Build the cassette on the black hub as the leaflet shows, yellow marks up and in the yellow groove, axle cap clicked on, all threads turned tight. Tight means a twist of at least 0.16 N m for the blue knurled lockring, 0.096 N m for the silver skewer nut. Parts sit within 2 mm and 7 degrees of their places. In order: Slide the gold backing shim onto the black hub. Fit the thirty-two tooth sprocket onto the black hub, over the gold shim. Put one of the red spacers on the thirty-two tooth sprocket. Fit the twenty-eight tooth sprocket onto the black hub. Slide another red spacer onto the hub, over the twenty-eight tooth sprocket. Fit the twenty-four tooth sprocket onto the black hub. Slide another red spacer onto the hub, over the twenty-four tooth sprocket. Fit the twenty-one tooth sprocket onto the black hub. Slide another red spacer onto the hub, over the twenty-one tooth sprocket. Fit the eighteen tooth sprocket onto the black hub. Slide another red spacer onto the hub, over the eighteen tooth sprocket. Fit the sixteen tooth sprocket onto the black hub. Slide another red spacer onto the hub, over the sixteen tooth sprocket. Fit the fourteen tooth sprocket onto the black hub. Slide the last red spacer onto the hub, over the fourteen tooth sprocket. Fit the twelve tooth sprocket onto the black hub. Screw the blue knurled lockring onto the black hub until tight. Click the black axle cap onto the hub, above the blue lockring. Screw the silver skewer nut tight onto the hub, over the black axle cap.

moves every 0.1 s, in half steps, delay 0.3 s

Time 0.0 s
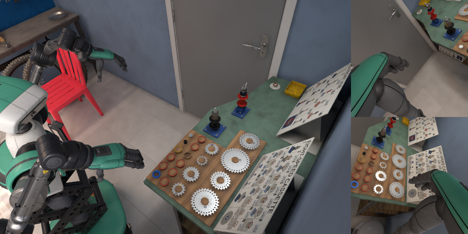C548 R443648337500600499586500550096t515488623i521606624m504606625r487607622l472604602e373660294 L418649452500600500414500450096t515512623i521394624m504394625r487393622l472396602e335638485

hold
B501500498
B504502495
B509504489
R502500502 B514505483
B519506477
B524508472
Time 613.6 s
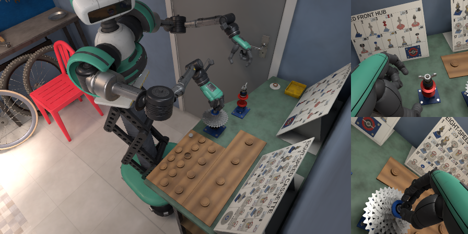C548 R528707448501600495574496433012t515531624i524557625m507560626r490543556l478542551e472640393 L562683494480591462412500547040t515491617i515415618m506457575r491460566l479461560e488665576

R500502498
hold
R500502500
R500502502
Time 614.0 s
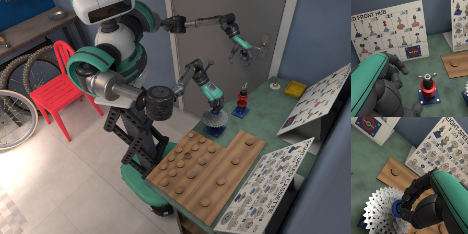C548 R528707448501600495574496433012t515531624i524557625m507560626r490543556l478542551e472640393 L562683494480591462412500547040t515491617i515415618m506457575r491460566l479461560e488665576

R500502502
R500504500
hold
hold
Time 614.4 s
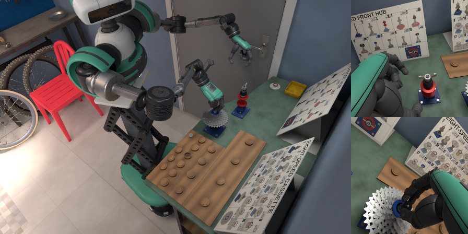C548 R528708448501600495574496433012t515531624i524557625m507560626r490543556l478542551e472641393 L562683494480591462412500547040t515491617i515415618m506457575r491460566l479461560e488665576

hold
R498508500
R498514500
R500516500
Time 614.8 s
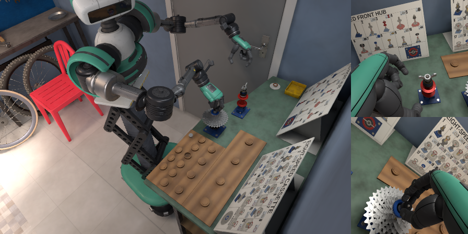C548 R528708448501600495574496433012t515531624i524557625m507560626r490543556l478542551e472641393 L562683494480591462412500547040t515491617i515415618m506457575r491460566l479461560e488665576

R500510502
R500506502t500508498
hold
hold
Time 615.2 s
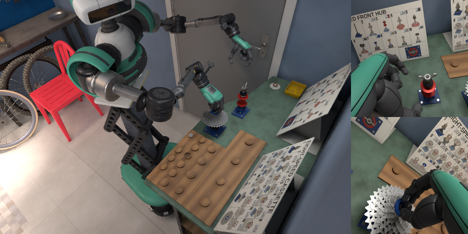C548 R528711448501600495574496433012t515531624i524557625m507560625r490543556l478542551e472642393 L562683494480591462412500547040t515491617i515415618m506457575r491460566l479461560e488665576

hold
Rt501513496i499496498m499491496l500500501
R500504500t501518494i498493498m499488495
R500506500t501519494
R498508500t501519494i499494498m500487495l501500500
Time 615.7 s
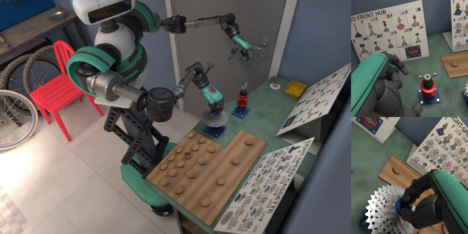C548 R528711448501600495574496433012t515532624i524557625m507560625r490543556l478542551e472643393 L562683494480591462412500547040t515491617i515415618m506457575r491460566l479461560e488665576

R498510500t501521493i499493497m499486494
R498512500t501522491i499492496m499485493e502498502
Rt501524490i498492496m499484492
R498512500t501522491i498493497
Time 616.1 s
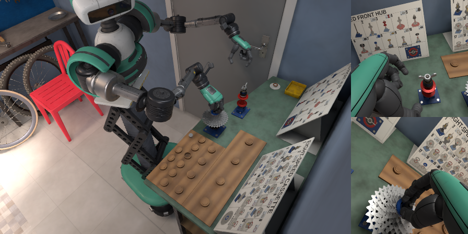C548 R528712448501600495574496433010t516533624i523555625m506560626r490543556l478542552e472643393 L562683494480591462412500547040t515491617i515415618m506457575r491460566l479461560e488665576

hold
Rt501523491i498492497m499483492
R498506498
R498502498
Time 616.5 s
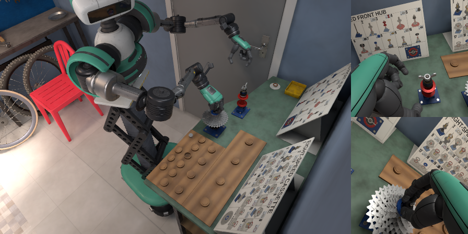C548 R528712448501600495574496433009t516534623i523555624m506560625r490543556l478542551e473642394 L562683494480591462412501547040t515491617i515415618m506457575r491460566l479461560e488665576

R498498498
R498496498
R498494498
Rt499515495i500495498m501487494l500500499
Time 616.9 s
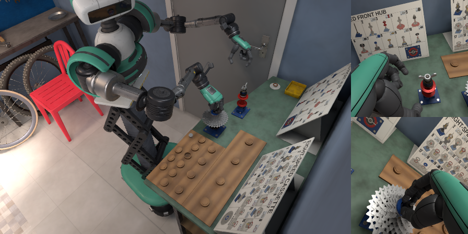C548 R528712448501600495574496433008t516534623i522555624m504560625r490543556l478542551e473642394 L562683494480591462412500547040t515491617i515415618m506457575r491460566l479461560e488665576

R500496500t498514496m501488495
Rt498514496
Ri499496499m501488495
hold
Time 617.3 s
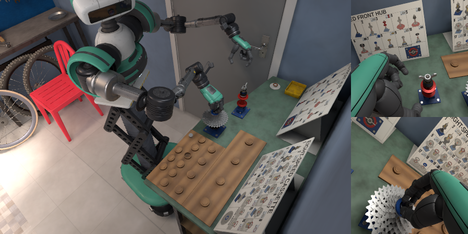C548 R528711448501600495574496433009t516534624i523555624m505560625r490543556l478542551e473642393 L562683494480591462412500547040t515491617i515415618m506457575r491460566l479461560e488665576

Rt498513495i499497499m500489495
R498496500t498513496i499498499
R498494500t499512496
R500494500m500489495
